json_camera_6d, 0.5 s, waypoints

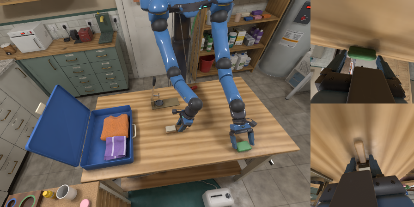R 160 152 927, -26 66 70, 13 75 -65, 41. L 501 234 812, 18 98 3, 98 -18 4, 92. Base. Camera 837, -8 -65 -75
{"right": {"position": [0.160, 0.152, 0.927], "rotation": [0.957, 0.080, 0.277, 0.127, 0.746, -0.653], "gripper": 0.041}, "left": {"position": [0.501, 0.234, 0.812], "rotation": [-0.050, -0.026, 0.998, 0.982, -0.182, 0.045], "gripper": 0.092}, "base": [0.000, 0.000, 0.000]}

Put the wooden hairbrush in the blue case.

{"right": {"position": [0.161, 0.157, 0.932], "rotation": [0.958, 0.079, 0.277, 0.127, 0.746, -0.654], "gripper": 0.041}, "left": {"position": [0.502, 0.239, 0.818], "rotation": [-0.050, -0.026, 0.998, 0.982, -0.181, 0.045], "gripper": 0.092}, "base": [0.000, 0.000, 0.000]}
